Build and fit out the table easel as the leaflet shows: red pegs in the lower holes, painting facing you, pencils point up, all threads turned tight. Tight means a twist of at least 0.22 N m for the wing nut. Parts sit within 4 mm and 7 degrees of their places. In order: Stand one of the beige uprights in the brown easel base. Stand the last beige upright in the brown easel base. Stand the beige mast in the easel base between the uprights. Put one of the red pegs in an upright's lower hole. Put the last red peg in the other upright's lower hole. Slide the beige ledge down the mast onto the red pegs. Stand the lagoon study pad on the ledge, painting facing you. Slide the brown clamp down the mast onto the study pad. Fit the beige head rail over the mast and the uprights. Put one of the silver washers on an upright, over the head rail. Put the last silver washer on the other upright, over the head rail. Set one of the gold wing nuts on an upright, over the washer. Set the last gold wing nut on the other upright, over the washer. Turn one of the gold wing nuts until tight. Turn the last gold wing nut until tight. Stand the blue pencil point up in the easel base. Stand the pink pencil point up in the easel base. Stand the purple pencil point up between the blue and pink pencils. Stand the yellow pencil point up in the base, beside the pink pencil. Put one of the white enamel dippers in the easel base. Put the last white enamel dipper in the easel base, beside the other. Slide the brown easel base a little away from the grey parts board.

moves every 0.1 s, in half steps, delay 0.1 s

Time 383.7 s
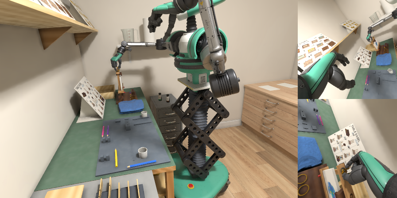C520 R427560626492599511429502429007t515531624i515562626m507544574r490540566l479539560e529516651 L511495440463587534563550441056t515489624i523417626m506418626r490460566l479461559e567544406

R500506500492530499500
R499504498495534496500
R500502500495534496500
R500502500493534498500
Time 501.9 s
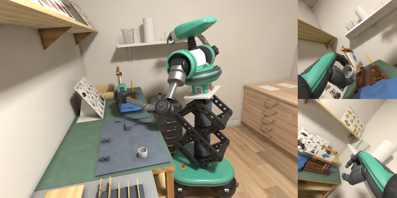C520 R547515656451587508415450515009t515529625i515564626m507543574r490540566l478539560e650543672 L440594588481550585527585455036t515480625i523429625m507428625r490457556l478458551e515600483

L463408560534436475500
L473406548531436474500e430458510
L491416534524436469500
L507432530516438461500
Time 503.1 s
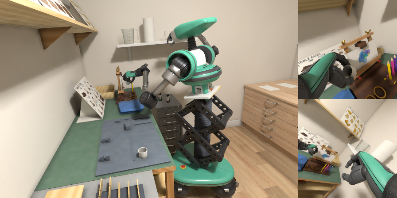C520 R547515656451587508415450515009t515529625i515564626m507543574r490540566l478539560e650543672 L453588619470587539587542475036t515480625i523429625m507428625r490457556l478458551e491594517

L540576550448554487500
L533574548452558489500
L522572543458560491500
L514568542464564492500
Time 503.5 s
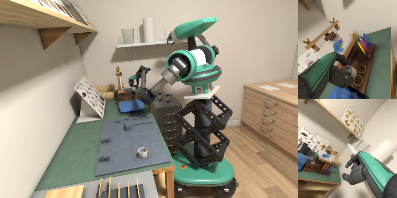C520 R547515656451587508415450515009t515529625i515564626m507543574r490540566l478539560e650543672 L462605628488598513572517433036t515480625i523429625m507428625r490457556l478458551e488590526

L497562540471564492500
L483552538478562491500
L466538535488554494500
L457524532498544497500
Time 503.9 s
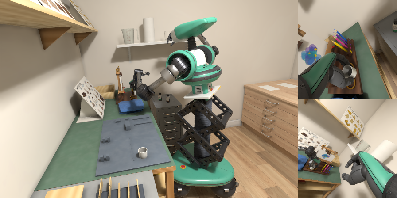C520 R547515656451587508415450515009t515529625i515564626m507543574r490540566l478539560e650543672 L461617636496600496537498407036t515480625i523429625m507428625r490457556l478458551e486585535

L458512527506532498500
L463504517507520500500
L476500508
L490498503503502500500t502488498m499507499l500500499
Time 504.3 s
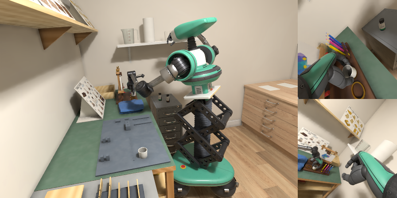C520 R547515656451587508415450515009t515529625i515564626m507543574r490540566l478539560e650543672 L453619640496600498517498401036t515480625i523429625m507428625r490457556l478458551e485583539

hold
hold
hold
hold
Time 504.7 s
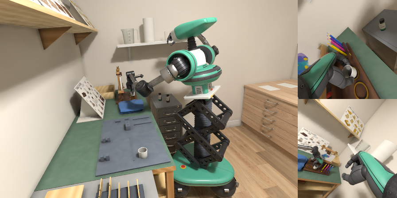C520 R547515656451587508415450515009t515529625i515564626m507543574r490540566l478539560e650543672 L453619641496600499516499401036t516480625i523429625m506428626r490457556l478458551e485583539

L500504500502500499500
L498508501500500497500
L498510501500500497500
L498508501500500497500
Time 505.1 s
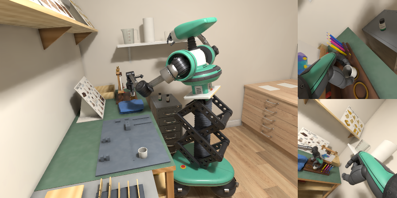C520 R547515656451587508415450515009t515529625i515564626m507543574r490540566l478539560e650543672 L453620641497600499517499401036t516480625i523429625m506428626r490457556l478458551e486583539

L499508498t499488498m500506498
L499506498
L500504500
L500504500
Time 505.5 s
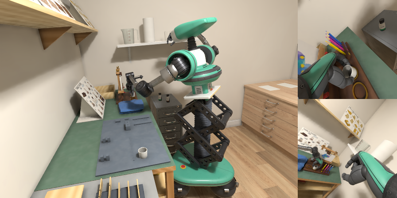C520 R547515656451587508415450515009t515529625i515564626m507543574r490540566l478539560e650543672 L453622641498600499516499401036t515479625i523429625m506428626r490457556l478458551e486583539

L500506500
L500506500
L500504500
L500504500
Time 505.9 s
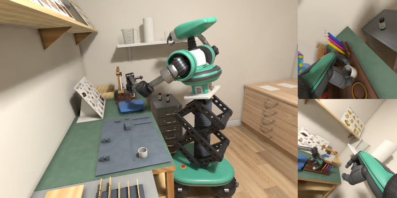C520 R547515656451587508415450515009t515529625i515564626m507543574r490540566l478539560e650543672 L453623641498600499516500401036t515479625i523429625m506428626r490457556l478458551e486584540

hold
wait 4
Lt500494499i500502500m500504499
Lt500499500i500501500m500501500
Lt500501500i500499500m500499500
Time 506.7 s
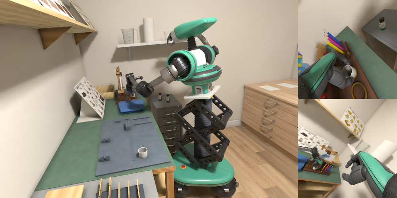C520 R547515656451587508415450515009t515529625i515564626m507543574r490540566l478539560e650543672 L453623641498600499517500401036t515480625i523428625m506428626r490457556l478458551e486584540

Lt500501500i500498500m500498500
Lt500502500i500497500m500498500
Lt500502500i500497500m500497500
Lt500507500i500492500m500492500r500501502l500501501
Li500494501r500502506l501502505
Lt500504500r500501505l500502504
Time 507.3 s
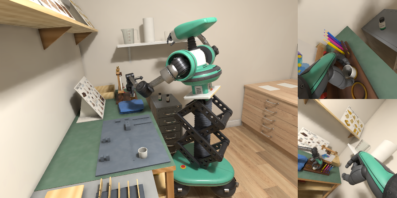C520 R547515656451587508415450515009t515529625i515564626m507543574r490540566l478539560e650543672 L453623641498600499517499401049t515486625i524422625m506421626r490458557l478459551e486584540

Li500499500r500501503l501501506
L507496500502500499500r500500502l500501504
L517488500505500494500l501501504
L533476498512500489500r500500502l500500502
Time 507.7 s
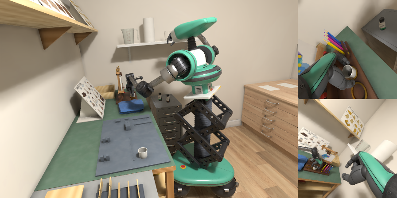C520 R547515656451587508415450515009t515529625i515564626m507543574r490540566l478539560e650543672 L453623641499600500517500401054t515488625i524419625m506418626r490459562l479461557e486584539

L552464496518500481500r500500502
L566448488524500475500e501520452
L576432475529498468500r500500502
L579418461529496466500
